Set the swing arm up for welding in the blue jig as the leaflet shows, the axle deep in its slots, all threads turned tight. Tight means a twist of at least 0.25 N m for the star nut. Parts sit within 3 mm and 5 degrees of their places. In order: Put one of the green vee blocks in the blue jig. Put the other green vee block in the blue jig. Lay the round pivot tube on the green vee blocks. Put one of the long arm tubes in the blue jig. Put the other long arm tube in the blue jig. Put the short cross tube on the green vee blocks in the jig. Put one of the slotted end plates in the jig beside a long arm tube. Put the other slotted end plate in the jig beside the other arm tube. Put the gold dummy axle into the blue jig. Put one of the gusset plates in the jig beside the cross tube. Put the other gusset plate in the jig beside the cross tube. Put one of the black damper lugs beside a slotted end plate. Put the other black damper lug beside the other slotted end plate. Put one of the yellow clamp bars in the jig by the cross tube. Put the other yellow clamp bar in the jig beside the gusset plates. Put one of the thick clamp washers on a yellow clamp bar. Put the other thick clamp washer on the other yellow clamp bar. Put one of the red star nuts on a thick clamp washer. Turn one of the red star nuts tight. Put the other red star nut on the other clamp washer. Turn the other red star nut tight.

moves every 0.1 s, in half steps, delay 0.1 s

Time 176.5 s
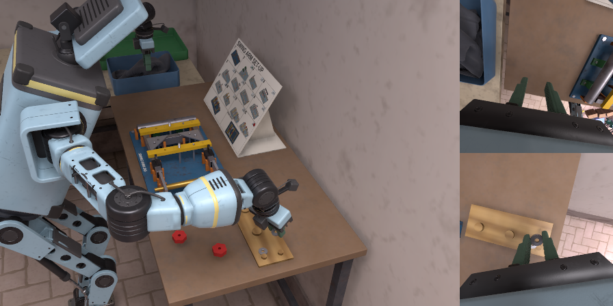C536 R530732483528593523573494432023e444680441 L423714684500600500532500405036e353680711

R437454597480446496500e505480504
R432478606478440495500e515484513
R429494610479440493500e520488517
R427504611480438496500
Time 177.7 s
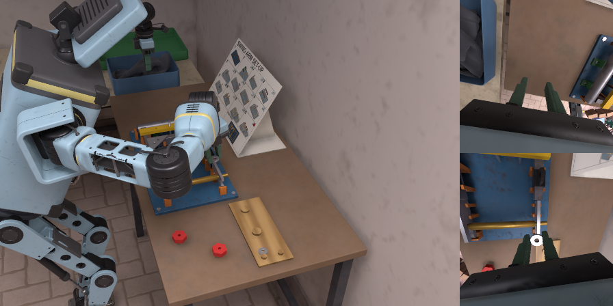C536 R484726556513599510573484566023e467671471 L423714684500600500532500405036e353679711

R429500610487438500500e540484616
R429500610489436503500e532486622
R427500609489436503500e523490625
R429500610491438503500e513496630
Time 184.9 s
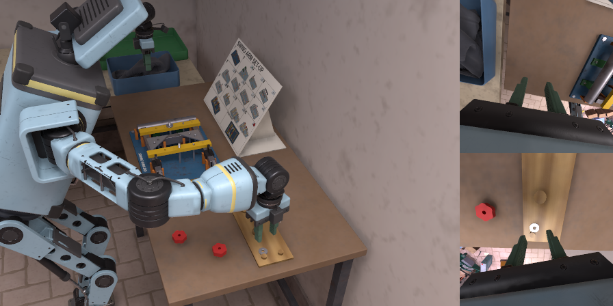C536 R524742480499600499583501555040e454680451 L423714684500600500532500405036e353680711

R499516497
R495532496
R494550494
R496558494501500498500
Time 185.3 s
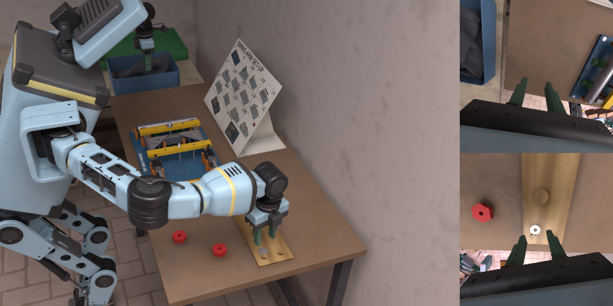C536 R524748480499600499583501555040e454682451 L423714684500600500532500405036e353680711

R497550497
R498532499
R500516500
hold
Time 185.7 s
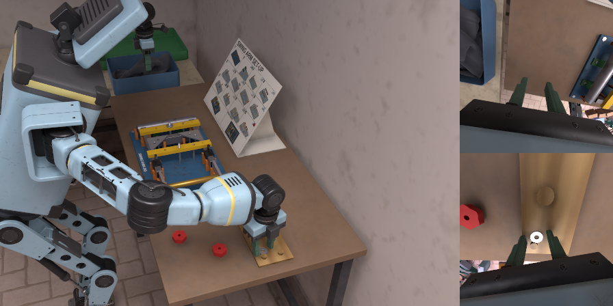C536 R523756479500600499583501555040e453685451 L423714684500600500532500405036e353680711

hold
R502498501500500500460
hold
R500500500
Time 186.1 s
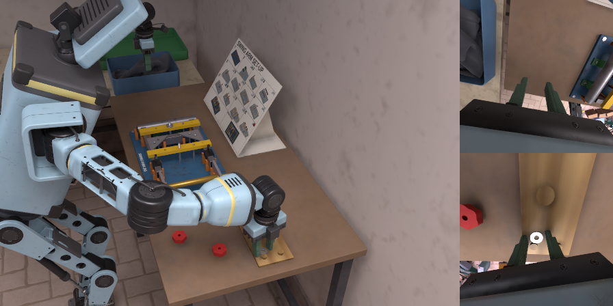C536 R523756479500600499583501555024e454685451 L423714684500600500532500405036e353680711

hold
hold
hold
R500486500
R500466500
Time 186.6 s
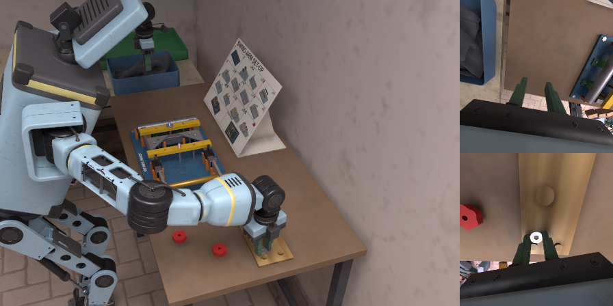C536 R523756479500600499583501555023e453684451 L423714684500600500532500405036e353680711

R499434504e496472494
R492410512500496500500
R479398533500488500500
R465404556499480502500
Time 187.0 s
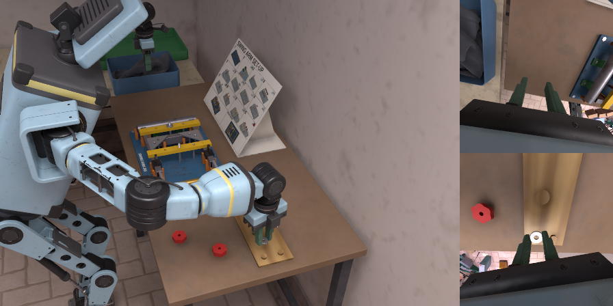C536 R522741481501600499582500557023e452678449 L423714684500600500532500405036e353680711

R449428580499470502500
R437456597499464502500
R430478606500460500500e511486512
R430494608500458500500
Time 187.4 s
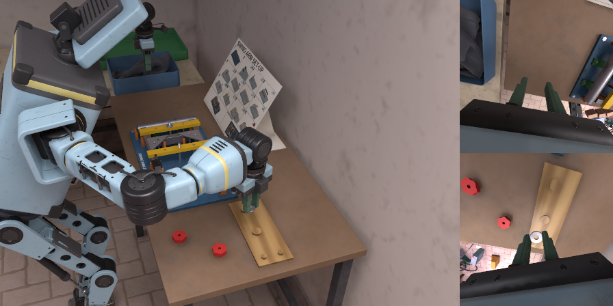C536 R509727502501600499564501577023e453675450 L423714684500600500532500405036e353680711

R429500610499458502500
R428502611499460502500
R428504611501460503500e535490547
R429502610502460501500
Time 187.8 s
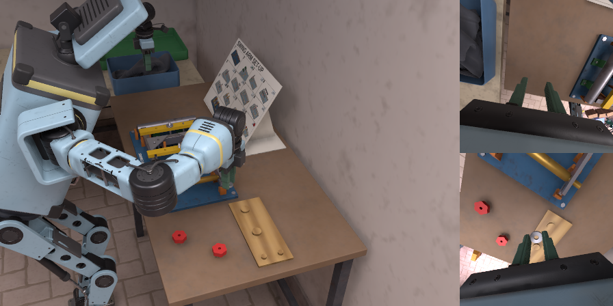C536 R494727526501600498538501592023e459673458 L423714684500600500532500405036e353679711

R430500608500460500500
R430504608499460502500
R431502610499458502500e543492587
R429502610500458500500e539488594
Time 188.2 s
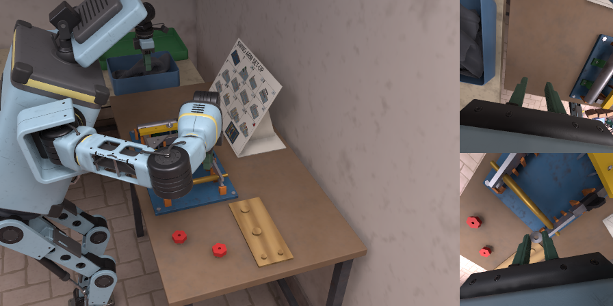C536 R481727546501600498513502599023e468672474 L423714684500600500532500405036e353679711

R427500609502460501500e533492599
R430500608502462501500e527494605
R434510601499462502500e521500605
R444516589500466500500
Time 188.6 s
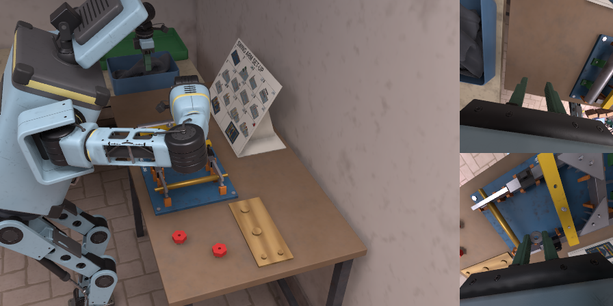C536 R466728569501600498483502598023e474671497 L423714684500600500532500405036e353680711

R462524559502478501500
R481530525502490501500
R496522505
R500512500
